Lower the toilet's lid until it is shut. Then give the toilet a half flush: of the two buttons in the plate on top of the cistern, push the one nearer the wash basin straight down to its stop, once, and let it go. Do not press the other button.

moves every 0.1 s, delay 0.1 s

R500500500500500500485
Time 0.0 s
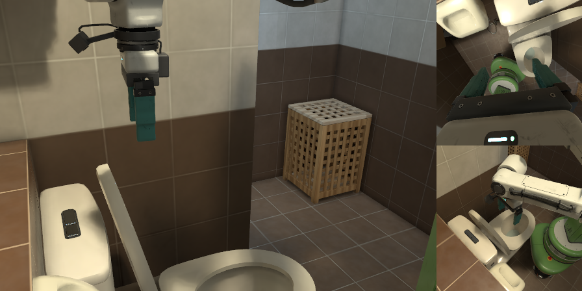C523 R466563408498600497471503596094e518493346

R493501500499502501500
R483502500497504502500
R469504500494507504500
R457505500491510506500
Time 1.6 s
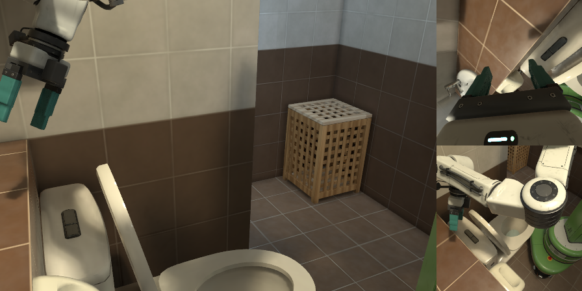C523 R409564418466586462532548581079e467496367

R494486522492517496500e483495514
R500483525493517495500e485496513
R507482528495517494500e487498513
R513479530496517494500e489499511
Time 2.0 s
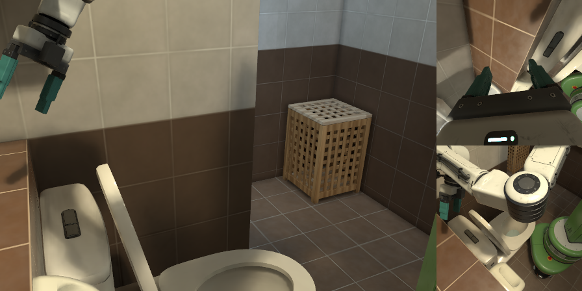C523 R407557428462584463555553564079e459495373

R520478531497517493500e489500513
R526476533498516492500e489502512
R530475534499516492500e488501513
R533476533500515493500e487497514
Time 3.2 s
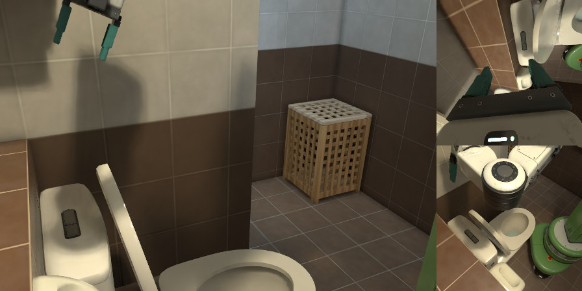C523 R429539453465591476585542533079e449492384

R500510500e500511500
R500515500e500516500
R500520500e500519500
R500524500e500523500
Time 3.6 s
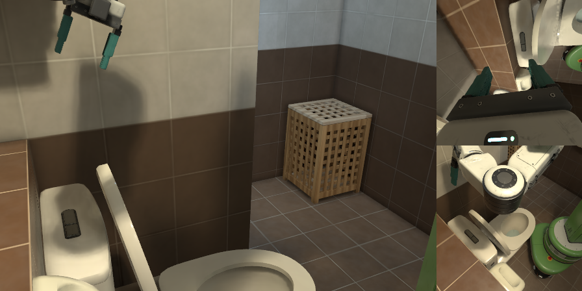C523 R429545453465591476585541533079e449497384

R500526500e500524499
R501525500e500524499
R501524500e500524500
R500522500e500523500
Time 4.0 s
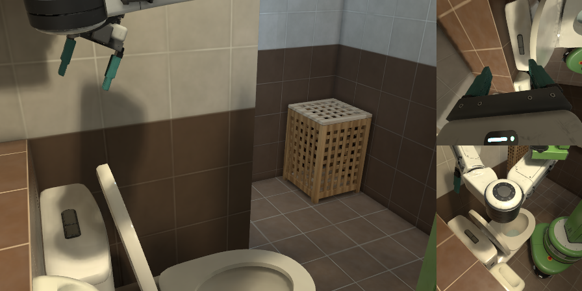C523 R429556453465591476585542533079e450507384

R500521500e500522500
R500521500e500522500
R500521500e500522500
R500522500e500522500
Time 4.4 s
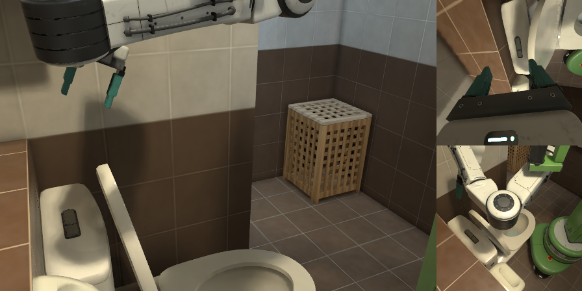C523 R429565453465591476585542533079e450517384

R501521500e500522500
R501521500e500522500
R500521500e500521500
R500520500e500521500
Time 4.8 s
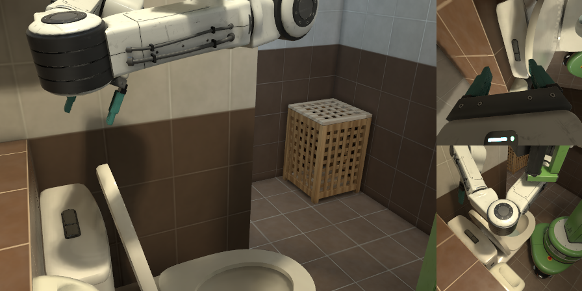C523 R429575453465591476585542533079e450527384

R500520500e500521500
R500521500e500521500
R500521500e500521500
R500520500e500520500
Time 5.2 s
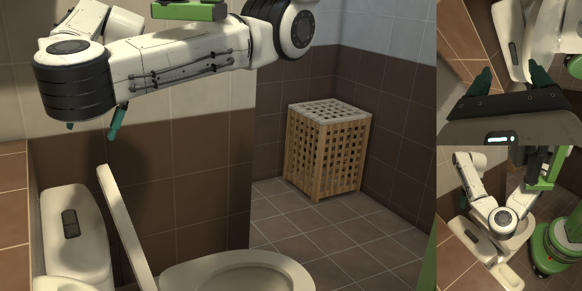C523 R429584453465591476585542533079e450536384

R500519500e500520500
R500516500e499518500
R501511500e499515500
R501506500
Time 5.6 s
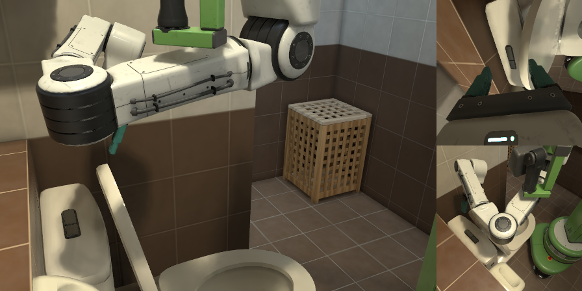C523 R429592453465591476585541533079e450544384

R500502500
hold
hold
hold
hold
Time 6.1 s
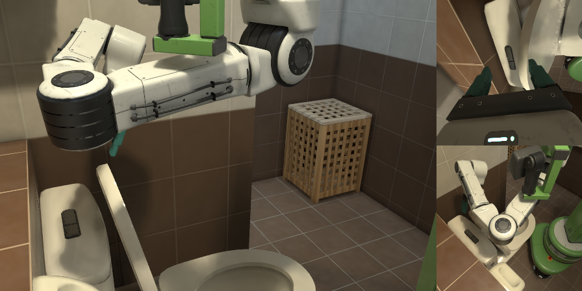C523 R429593453465591476585542533079e449546384

R502508500500500500482
R504516501e501503498
R506523501e501505499
R507528501500501500500e501503499
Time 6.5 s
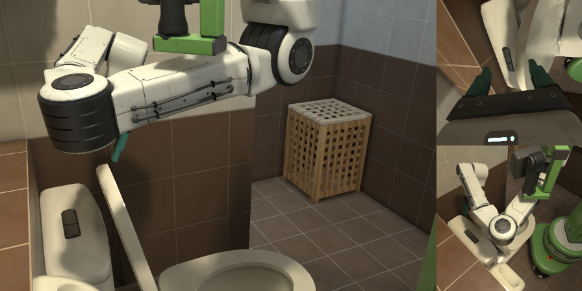C523 R430597453465591476585542533079e450547384

R507529500e500499500
R507525501e499501502
R511521504499500499500e494500508
R515514508497500498500e488498518
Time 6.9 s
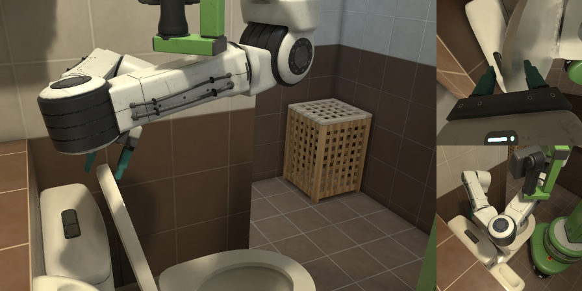C523 R433609453465591476585542532061e450548385

R522504513494500497500e480494528
R528498518493499496500e477497540
R535496523492499494500e473489550
R541497526492498493500e473481563
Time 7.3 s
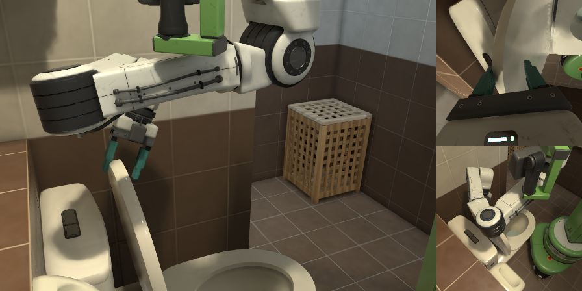C523 R443610459469589468587541529062e442546396

R545500527492496494500e475479569
R547503526493494494500e482482571
R548507525494493495500e488485571
R548509524495492496504e495486572
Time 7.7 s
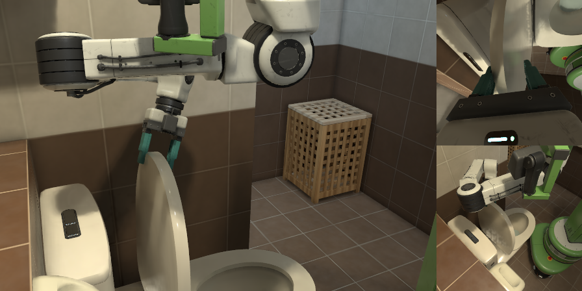C523 R462611470479587456588537530061e433538425

R548513523496492496500
R547516522497492497516e506507561
R546520522497491498500
R545520522497491499521
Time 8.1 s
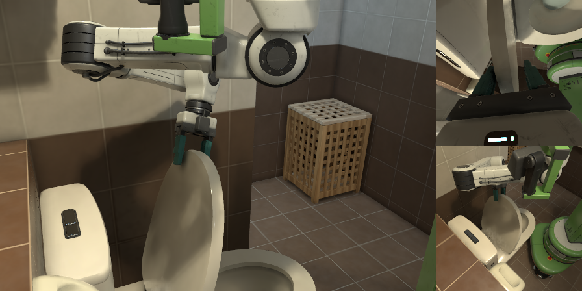C523 R483617479487585448585536538061e433537454

R544523521498492500500
R543525520498492501512
R541527520499492502500e523531540
R539529519499492503500
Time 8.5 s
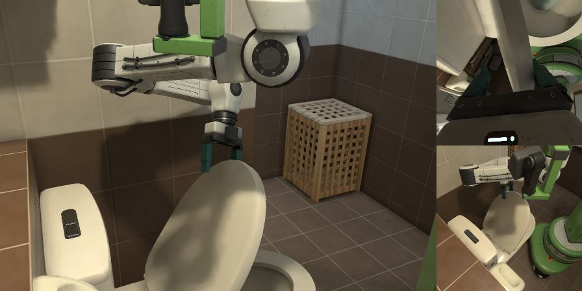C523 R502627488493582444579539547087e440551474

R537532518499493505500
R536534518499493506500
R535535517500494507500
R533537517500495507500e537527530
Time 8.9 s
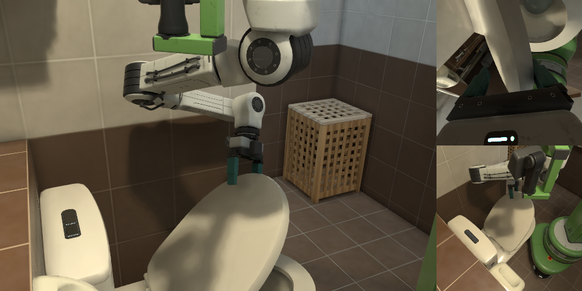C523 R519641495492580441571546554087e453565490

R532538516500497507500e539524529
R530539514501498508500e542524526
R529541512501499509500e544524522
R528543510502501509500e547524519
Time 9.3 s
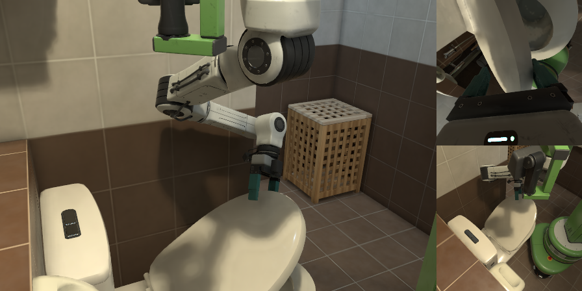C523 R532658501485579440562555557087e471576503

R526544508502503508500e548523515
R524544505502504508500e550523511
R522546502503506508500e552523508
R521547500504508508500e554522504
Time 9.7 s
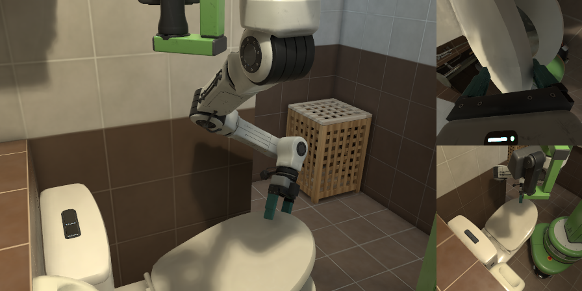C523 R543677504472577443556561556088e492586509

R519547497504510507500e555522498
R517545495503511505500e554521493
R513539495503509504500
R509530496503506503500
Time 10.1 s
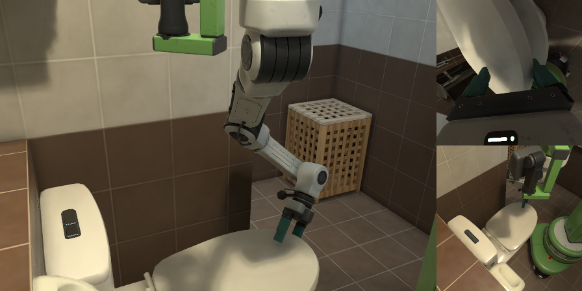C523 R551697504457577452556564553088e516596509

R506519500502502502500
R505512504501500501500
R506507507
R506505508500500500500
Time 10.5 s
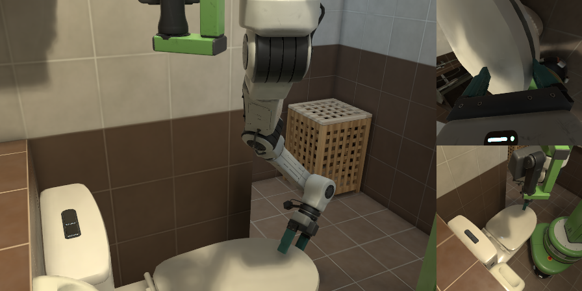C523 R554705504454577455555564553087e529601505

R506504509
R506503508
R508500509
R508499508
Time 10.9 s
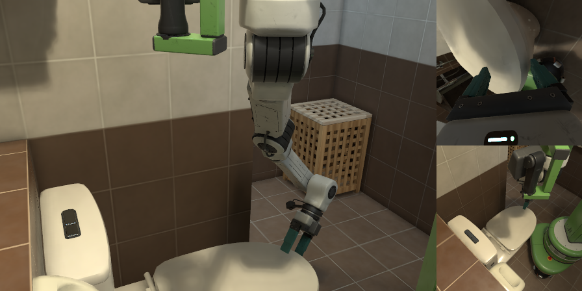C523 R557707507454576455555565553087e536602503

R505498505
R502499502
hold
hold
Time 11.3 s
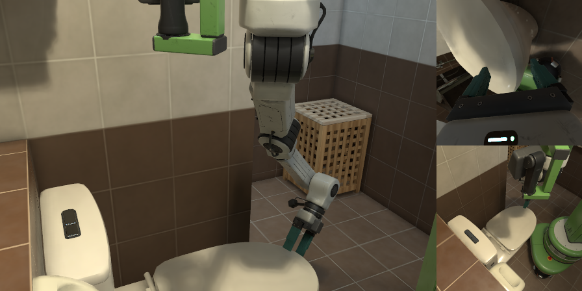C523 R559706509454577455555564553087e540601502

R499492500500497500500
R498483500500493500500
R496472500500488500500
R493463498499484500500e452485516
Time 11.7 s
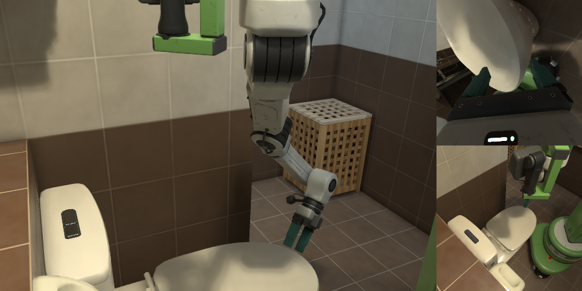C523 R558702509457577452551564557087e535600505

R487457495499482501500e444483513
R482455492499482502460e441484507
R477455489498482502460e441485500
R473455486498483503460e442485494
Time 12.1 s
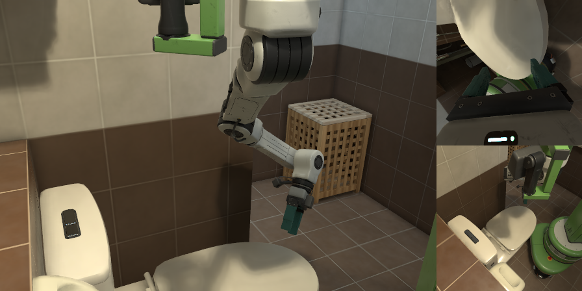C523 R552684507470576442534565568087e512593510

R470457483498485505500e445485490
R468460481497486505460e448485486
R466462481497487505460e451484483
R464463480498488506460e453483481
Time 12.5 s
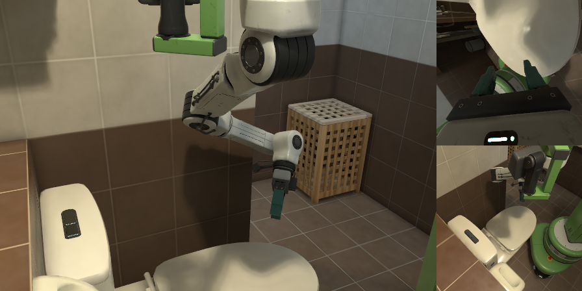C523 R539666500479573435514568572055e487587507

R464465478498489507460e455481479
R463467477498489507460
R462468477498490507467
R461470477498491507500
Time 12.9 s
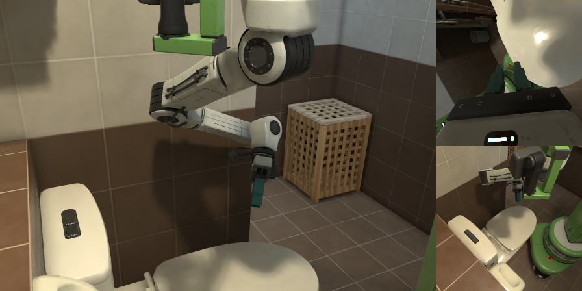C523 R523651490484571431496569572019e467579497

R460471476498492508500
R460472475498492508500e466472471
R460474475499492508500
R459475474499493509500
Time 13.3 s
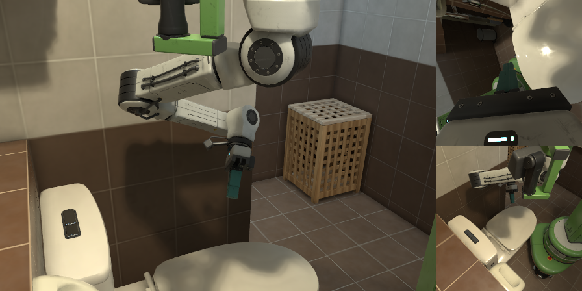C523 R506639480485568428479569569000e451569485

R458476473499493509500
R458477473500493509500
R458479473500494510500e480466464
R457480473500494511500e484463466
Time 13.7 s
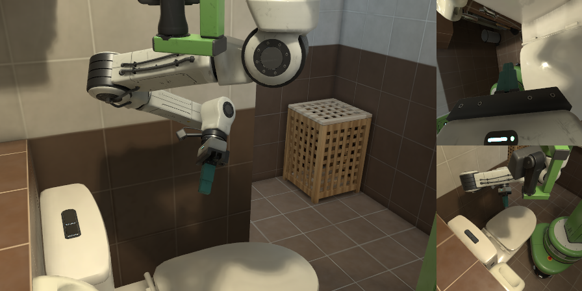C523 R487629469484566427463565566000e439556469

R457481472501494511500
R457483472501495511500
R456485471501495512500
R456486470502495513500
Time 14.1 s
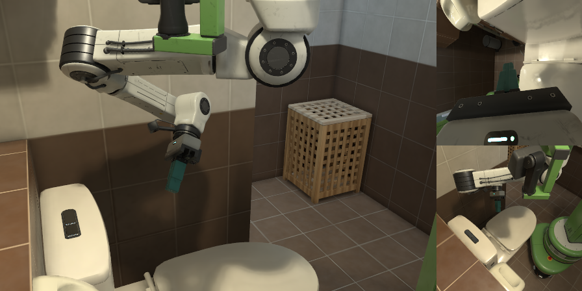C523 R468621457479564426447556564000e433540452

R456487470502495513500e499467463
R456489470503496514500e502467466
R455492469504496515500e505472468
R455495469504496516500e506478469
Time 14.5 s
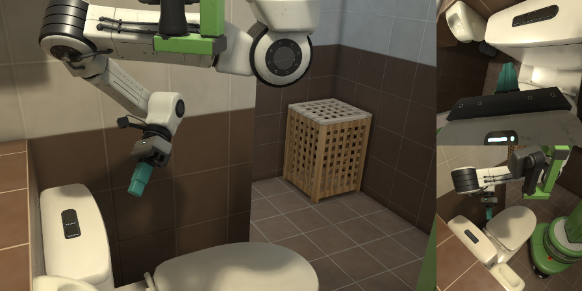C523 R449616444472563427433541561000e432526436

R457498469505496517500e506481469
R460501470506497517500
R463503473506498517500
R468506476506498516500e506501474
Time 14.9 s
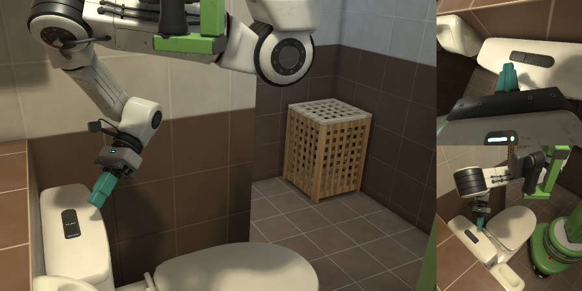C523 R430616431461560430422518560000e435518422

R476506482505499513500
R484505487504499509500e502499493
R492502494
hold
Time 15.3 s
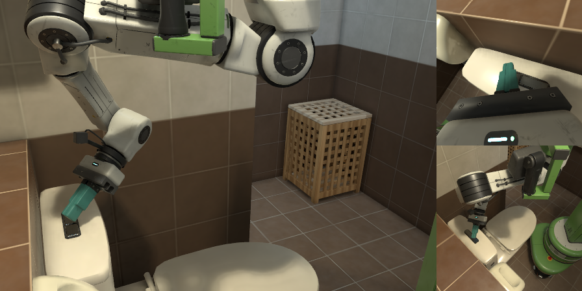C523 R421618424453558434419501559000e436518415

R500500500
R500500500500500501500
hold
hold
R501506500e500511494
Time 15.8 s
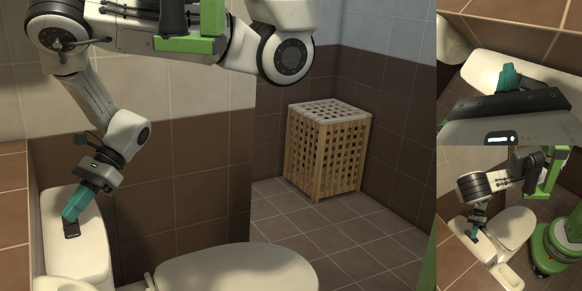C523 R421618424452558434419500559000e436518415

R501513500
R500516500
R500513501
R501513500
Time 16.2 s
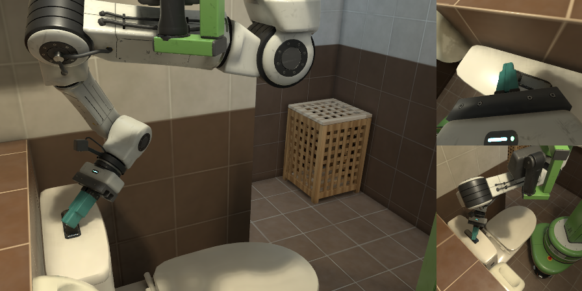C523 R421623424452557434419500559000e436523414

R501514500e500517494
R501515500
hold
hold
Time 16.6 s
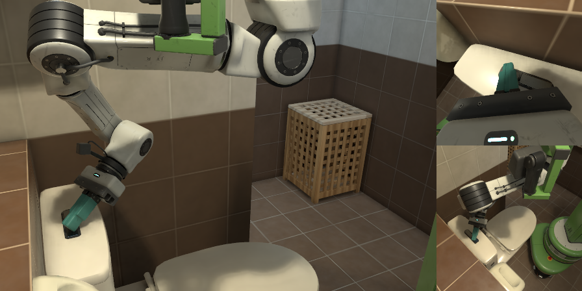C523 R421624424451555432419499558000e435527414

R501505500e500492501
R501494500503501497540e502481499
R501482500503500497540e505475496
R502475501502500498540e506471497
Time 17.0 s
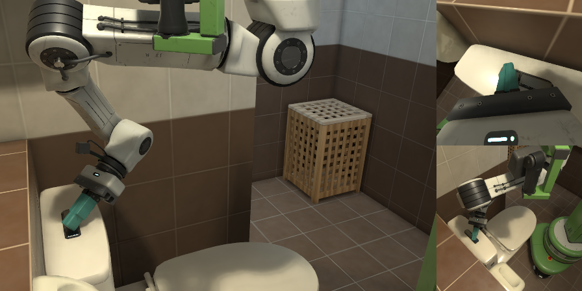C523 R421623424451556433419500559000e435524415

R507474511501500500540e503481504
R515479522500500500540
R519484527500500500540
R518488526500500500540
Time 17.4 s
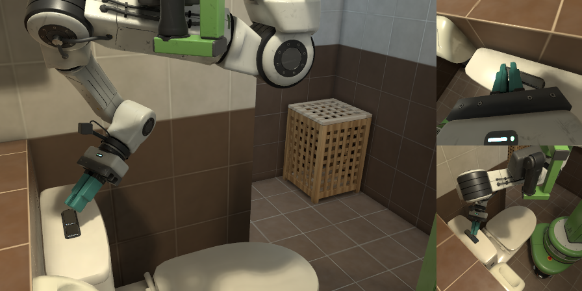C523 R424613429452558434419500559013e436516416

R515492520500500500540
R510494514500500500540
R506497507500500500540
R502499503499500500540
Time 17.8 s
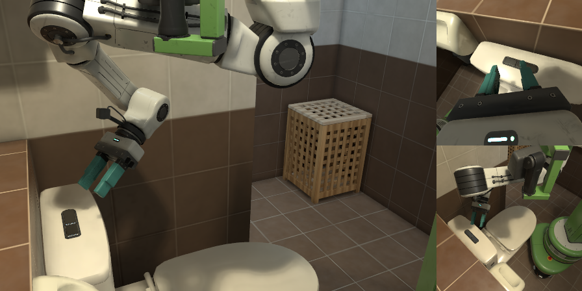C523 R431609437452558434419500559049e435517422

R500500500499500500536
hold
hold
hold
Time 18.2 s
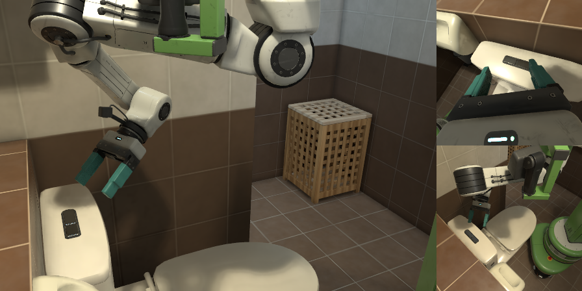C523 R431609438452557434419500559085e435517423

hold
hold
hold
hold
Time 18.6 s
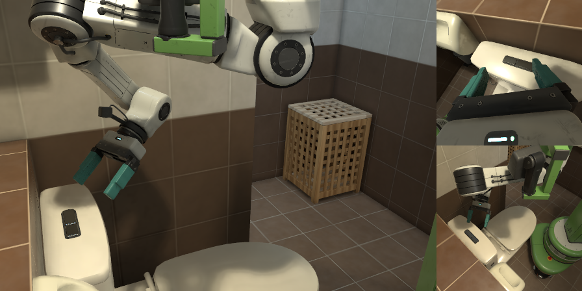C523 R431609438452557434419500559094e435517423

hold
hold
hold
hold
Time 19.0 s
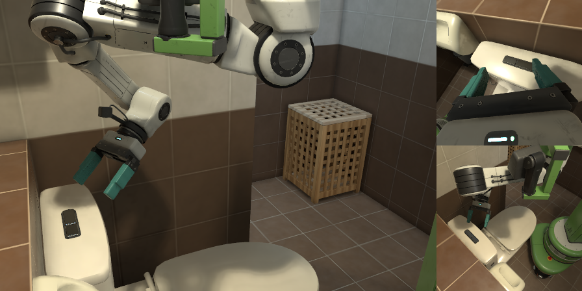C523 R431609438452557434419500559094e435517423

hold
hold
hold
hold
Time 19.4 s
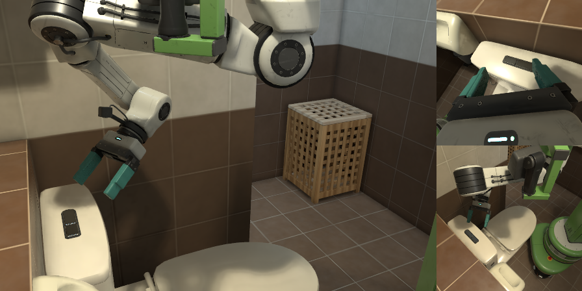C523 R431609438452557434419500559094e435517423

hold
hold
hold
hold
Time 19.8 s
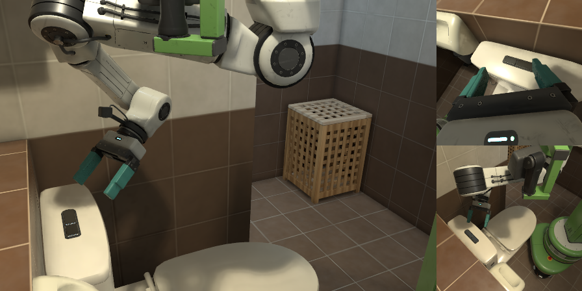C523 R431609438452557434419500559094e435517423

done
